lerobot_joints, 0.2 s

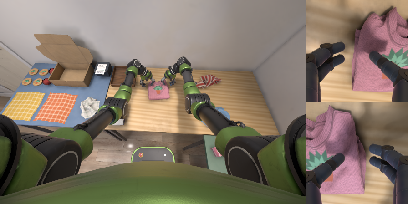R joints -1 39 45 44 -87 84, 681 -123 49, 0 7 -100, 7 -100 -7, 40, tips 0 -29 145, 12 28 147, -12 28 147. L joints -9 36 51 44 -79 97, 669 43 49, -1 -7 -100, 7 -100 7, 39, tips 0 29 146, 12 -28 147, -12 -28 146. Torso joints 667. Base. Head 0 63. Camera 99 0 852, 45 0 -89, 0 -100 0
{"right_j1.pos": -1.1, "right_j2.pos": 38.8, "right_j3.pos": 45.5, "right_j4.pos": 44.2, "right_j5.pos": -87.4, "right_j6.pos": 83.6, "right_grip.pos": 32, "right_thumb_x.pos": 0.0, "right_thumb_y.pos": -29.0, "right_thumb_z.pos": 145.1, "right_index_x.pos": 11.5, "right_index_y.pos": 27.8, "right_index_z.pos": 146.6, "right_middle_x.pos": -11.5, "right_middle_y.pos": 28.0, "right_middle_z.pos": 146.6, "left_j1.pos": -9.0, "left_j2.pos": 35.8, "left_j3.pos": 50.8, "left_j4.pos": 43.7, "left_j5.pos": -79.0, "left_j6.pos": 97.5, "left_grip.pos": 31, "left_thumb_x.pos": 0.0, "left_thumb_y.pos": 28.8, "left_thumb_z.pos": 145.6, "left_index_x.pos": 11.5, "left_index_y.pos": -27.6, "left_index_z.pos": 146.7, "left_middle_x.pos": -11.5, "left_middle_y.pos": -27.9, "left_middle_z.pos": 146.3, "t1.pos": 666.8, "forward.pos": 0.0, "left.pos": 0.0, "turn_left.pos": 0.0, "pan.pos": 0.0, "tilt.pos": 63.0}

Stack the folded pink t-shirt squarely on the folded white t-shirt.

{"right_j1.pos": -1.1, "right_j2.pos": 40.9, "right_j3.pos": 39.2, "right_j4.pos": 43.9, "right_j5.pos": -84.3, "right_j6.pos": 80.7, "right_grip.pos": 32, "right_thumb_x.pos": 0.0, "right_thumb_y.pos": -29.1, "right_thumb_z.pos": 145.1, "right_index_x.pos": 11.5, "right_index_y.pos": 27.9, "right_index_z.pos": 146.5, "right_middle_x.pos": -11.5, "right_middle_y.pos": 28.1, "right_middle_z.pos": 146.5, "left_j1.pos": -9.1, "left_j2.pos": 37.4, "left_j3.pos": 45.4, "left_j4.pos": 44.3, "left_j5.pos": -75.8, "left_j6.pos": 94.4, "left_grip.pos": 31, "left_thumb_x.pos": 0.0, "left_thumb_y.pos": 28.8, "left_thumb_z.pos": 145.6, "left_index_x.pos": 11.5, "left_index_y.pos": -27.7, "left_index_z.pos": 146.6, "left_middle_x.pos": -11.5, "left_middle_y.pos": -28.0, "left_middle_z.pos": 146.3, "t1.pos": 666.9, "forward.pos": 0.0, "left.pos": 0.0, "turn_left.pos": 0.0, "pan.pos": 0.1, "tilt.pos": 63.0}
